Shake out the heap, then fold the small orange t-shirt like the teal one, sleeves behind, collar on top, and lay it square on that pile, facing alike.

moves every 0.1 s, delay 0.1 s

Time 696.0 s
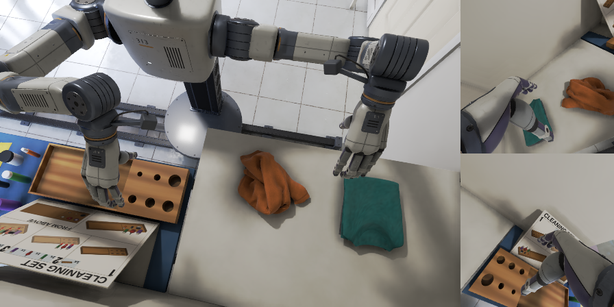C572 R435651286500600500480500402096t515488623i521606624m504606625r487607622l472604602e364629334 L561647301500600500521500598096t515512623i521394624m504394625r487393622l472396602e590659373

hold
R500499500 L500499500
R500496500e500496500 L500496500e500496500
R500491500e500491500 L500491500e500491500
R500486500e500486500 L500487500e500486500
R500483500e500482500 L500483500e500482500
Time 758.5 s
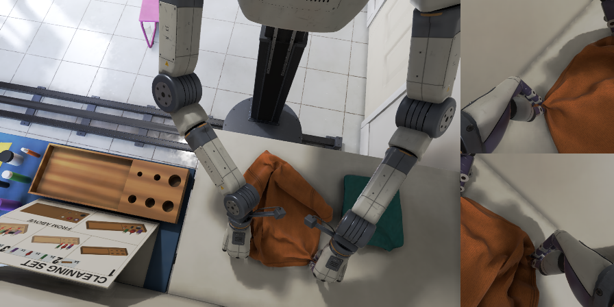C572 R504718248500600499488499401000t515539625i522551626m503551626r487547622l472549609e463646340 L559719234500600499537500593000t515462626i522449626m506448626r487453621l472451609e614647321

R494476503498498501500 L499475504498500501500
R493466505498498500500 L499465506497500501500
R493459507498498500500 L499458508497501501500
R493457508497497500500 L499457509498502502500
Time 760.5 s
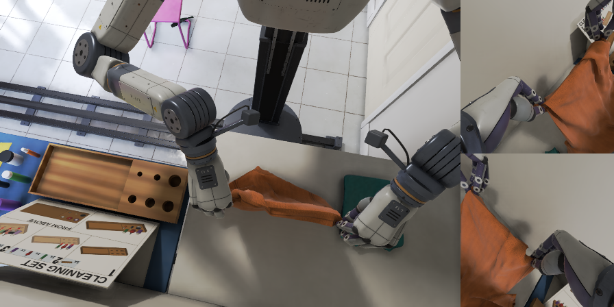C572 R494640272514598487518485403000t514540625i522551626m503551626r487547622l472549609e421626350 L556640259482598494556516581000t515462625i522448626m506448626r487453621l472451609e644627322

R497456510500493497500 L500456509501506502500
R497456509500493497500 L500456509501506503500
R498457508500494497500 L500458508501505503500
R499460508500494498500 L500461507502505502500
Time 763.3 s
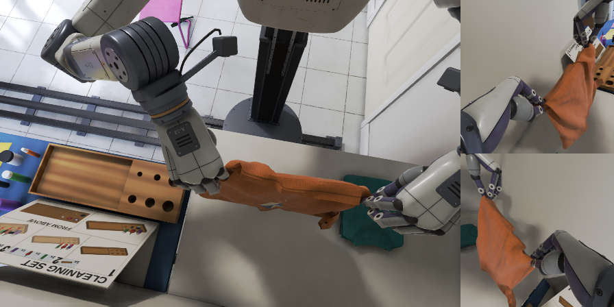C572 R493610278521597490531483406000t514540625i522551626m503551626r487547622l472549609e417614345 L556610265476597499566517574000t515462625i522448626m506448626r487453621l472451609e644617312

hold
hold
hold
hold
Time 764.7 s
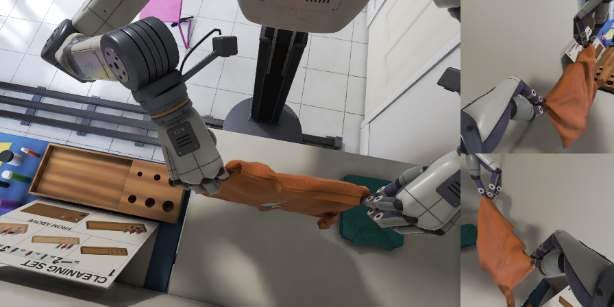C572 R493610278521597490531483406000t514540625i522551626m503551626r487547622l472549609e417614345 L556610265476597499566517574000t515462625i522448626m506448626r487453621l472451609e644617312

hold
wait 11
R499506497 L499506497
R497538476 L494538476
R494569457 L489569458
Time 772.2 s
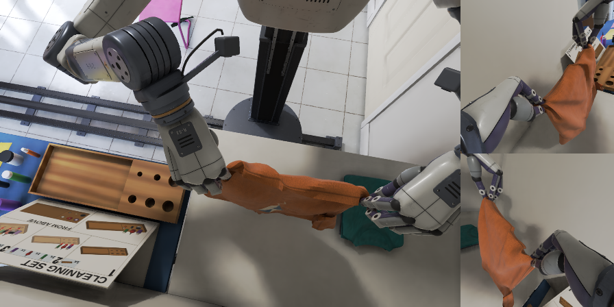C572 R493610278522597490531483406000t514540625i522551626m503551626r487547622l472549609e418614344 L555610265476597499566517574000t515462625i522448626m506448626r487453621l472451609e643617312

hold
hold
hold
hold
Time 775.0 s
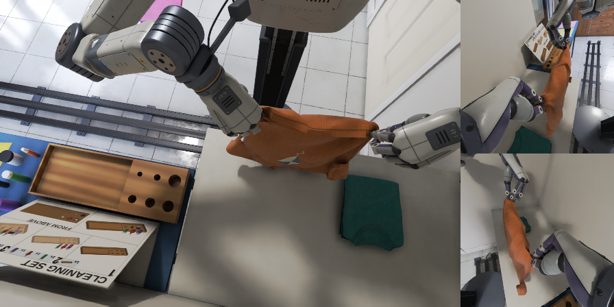C572 R509625313527593527558506419000t514541624i522551626m503551626r487547622l472549609e418622351 L570625300487593535586494551000t515462625i522448626m506448626r487453621l472451609e661614334

R484525503499501501500 L484524504499499500500
R480524502498502501500 L479524502498498500500
R480523500497503502500 L480524500496497499500
R485522495496504502500 L486522495495496499500
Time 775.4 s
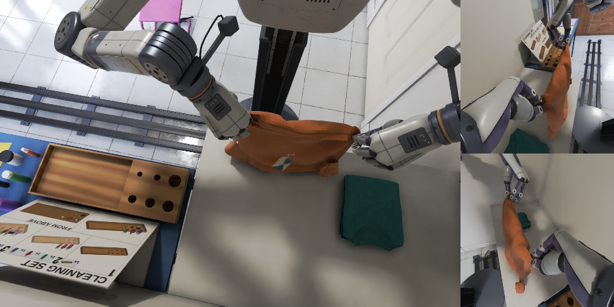C572 R502635314526594524557506418000t514541624i522551626m503551626r487547622l472549609e413624363 L564635301486594532585494553000t515462625i522448626m506448626r487453621l472451609e657620334

R491521489496505503500 L492521489495495499500
R495520482495506503500 L495520481495494499500
R495519477495507504500 L494519477494493499500
R493519474495508504500 L493518474494492499500
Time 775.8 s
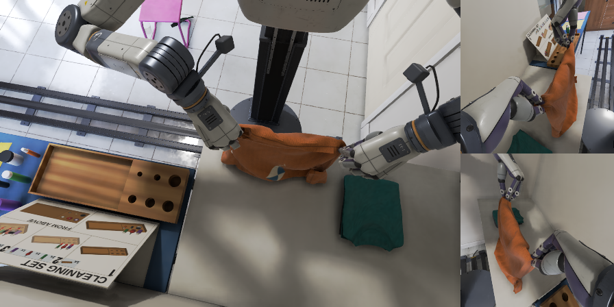C572 R499643307523596516550503413000t514541624i522551626m503551626r487547622l472549609e413626366 L561643294485596525580497559000t515462625i522448626m506448626r487453621l472451609e655625334

R493518472495509504500 L492518473494491498500
R494518473496508504500 L493518473494492498500
R495519474497507504500 L494519474495493498500
R495520476497507504500 L495520476496494497500
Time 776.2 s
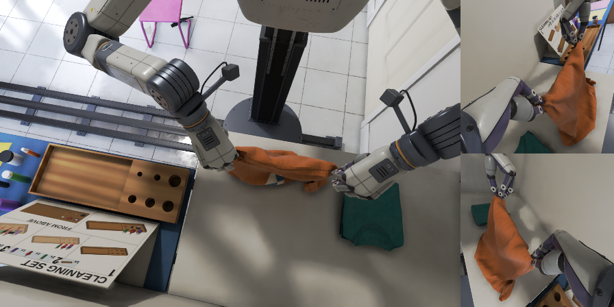C572 R496650296520598509540501409000t514541624i522551626m503551626r487547622l472549609e416629364 L558650283486598516574500568000t515462625i522448626m506448626r487453621l472451609e650630332

R496521477498507504500 L495521477497494497500
R495520478498506504500 L495520478497494497500
R496520478498505504500 L495520478497494498500
R496520478498505504500 L495520478497494497500t505460479
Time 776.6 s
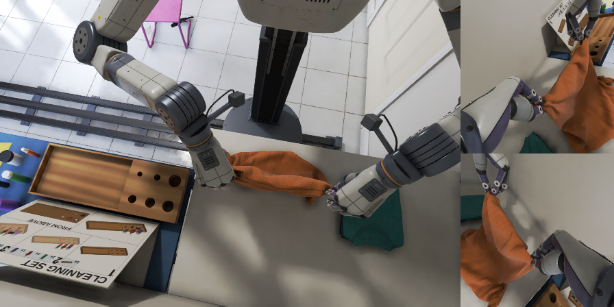C572 R494658287515599505533500405000t514541624i522551626m503551626r487547622l472549609e420633362 L556658274488599511568500573000t515462625i522448626m506448626r487453621l472451609e644634330

R496521478499506503500 L495521478497494497500
R496521479499506503500 L495521479497494497500
R496522479499505503500 L495521479497495498500
R496522479499505503500 L495521479498495498500
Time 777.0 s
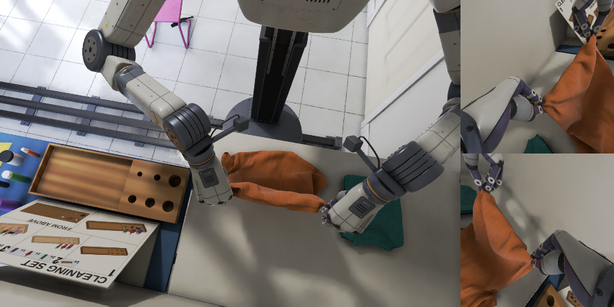C572 R493667278511599503526500403000t514541624i522551626m503551626r487547622l472549609e425636359 L554667265491599507562500578000t515461625i522448626m506448626r487453621l472451609e638638328

R496521479499505503500 L496521479498495498500
R496520480499505503500 L496520480498496498500
R496519481499504502500 L496519482498497498500
R497516485499503501500 L497516485499497499500
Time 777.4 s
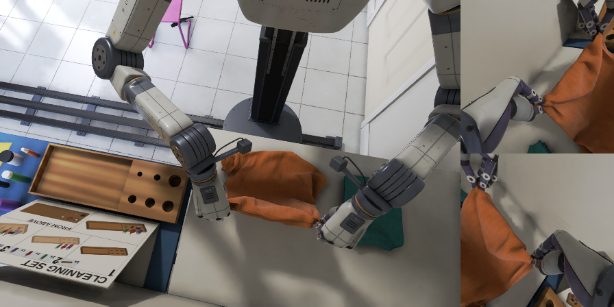C572 R491675270508600502520501402000t514541624i522551626m503551626r487547622l472549609e429639356 L553675257494600505558500582000t515461625i522448626m506448626r487453621l472451609e633641326

R498511489499502501500 L497512489499497499500
R499506495 L499506494
hold
hold
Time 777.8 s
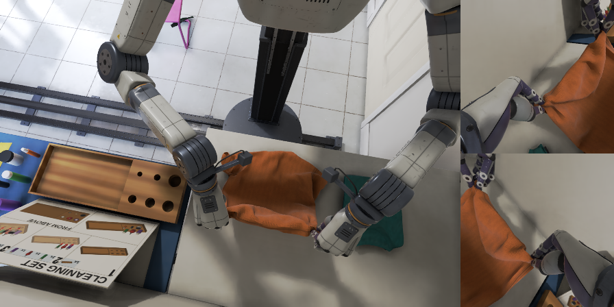C572 R490678267507600501518500402000t514541624i522551626m503551626r487547622l472549609e431639355 L552678254495600504556500583000t515461625i522448626m506448626r487453621l472451609e630642326

hold
hold
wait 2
L500500501
hold
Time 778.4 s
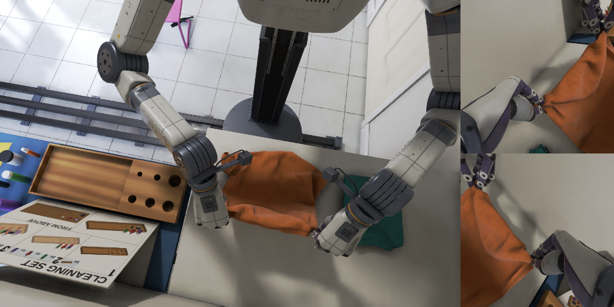C572 R490678268507600501518500402000t514541624i522551626m503551626r487547622l472549609e431639356 L552678255495600504556500583000t515461625i522448626m506448626r487453621l472451609e630642326

hold
hold
R500495504 L501495504500501501500
R501490508500499499500 L502490508500502501500
R502483513500497499500 L503483513501503501500
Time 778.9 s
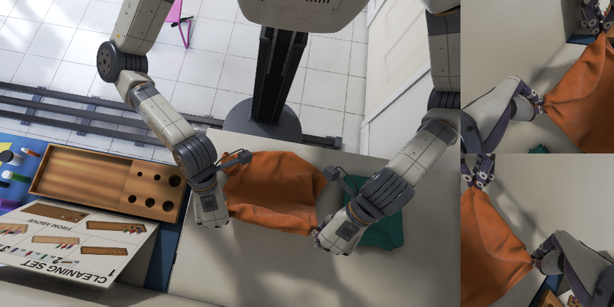C572 R491676269507600501518500402000t514541624i522551626m503551626r487547622l472549609e430639356 L552676256494600504557500582000t515461625i522448626m506448626r487453621l472451609e632642327

R503478517501496498500 L503478517501503502500
R503474519501496498500 L504474519502504502500
R504473521501495497500 L505473521502505502500
R505473522501494497500 L505473521502506502500
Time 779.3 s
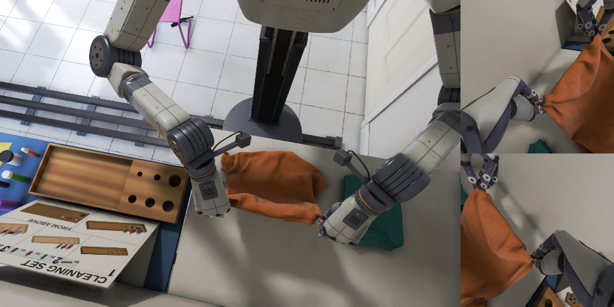C572 R492667276510599502524500403000t514541624i522551626m503551626r487547622l472549609e426636358 L554667263492599506561500579000t515461625i522448626m506448626r487453621l472451609e637639327

R504473522501494496500 L505473522503506503500
R504473522502494496500 L505473523503506503500
R504473522502494496500 L506473523503506503500
R505472522502494496500 L505474523503507503500
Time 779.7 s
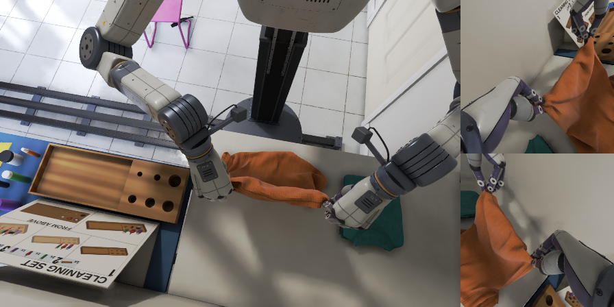C572 R494656285515599505532500405000t514541624i522551626m503551626r487547622l472549609e421633360 L556656272489599510567500574000t515461625i522448626m506448626r487453621l472451609e643634329

R505473523502494496500 L505473522504507503500
R504474523502493496500 L505473522504507503500
R504474523502493496500 L506474522504507503500
R504474523503492496500 L506475523505508503500
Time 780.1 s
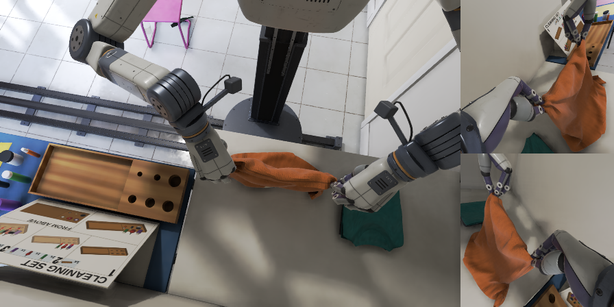C572 R496646294519598508540500408000t514541624i522551626m503551626r487547622l472549609e417629362 L558646281486598515574500568000t515461625i522448626m506448626r487453621l472451609e648629329

R506475523505492495500 L506475523506508503500e509490501
R506475523506491495500 L506475523506508502500e507491499
R506475523506491496500 L506476523507509502500
R505475523505492496500 L506476523507508501500
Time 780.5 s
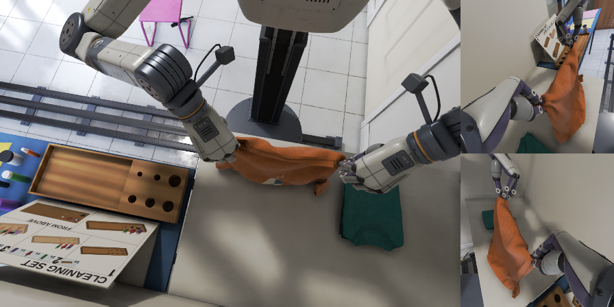C572 R498636304524596517550503414000t514541624i522551626m503551626r487547622l472549609e415625361 L560636291485596525581498559000t515461625i522448626m506448626r487453621l472451609e652625329

R505476523505493497500 L506476523507507501500
R505477523505494497500 L505476523506506501500
R504478521505496498500 L504478521505505501500
R503482516504497498500 L503482516504503500500
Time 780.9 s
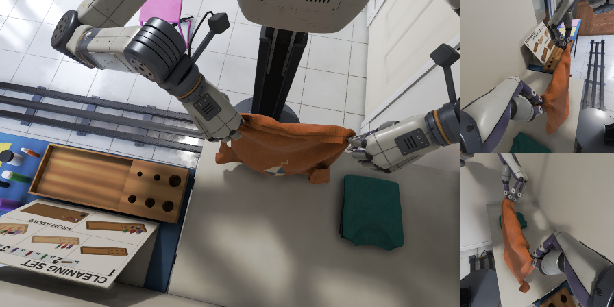C572 R500627313526593525557506418000t514541624i522551626m503551626r487547622l472549609e413622359 L562627300486593533585495552000t515461625i522448626m506448626r487453621l472451609e654621328

R503487512 L503487512
R502494507 L502493506502501500500
L501497503
R500499500501499500500
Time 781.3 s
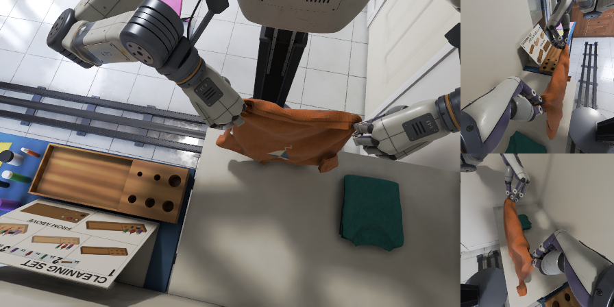C572 R501623316526593527558507419000t514541624i522551626m503551626r487547622l472549609e413621359 L563623303487592536586493550000t515461625i522448626m506448626r487453621l472451609e655619328

hold
hold
hold
hold
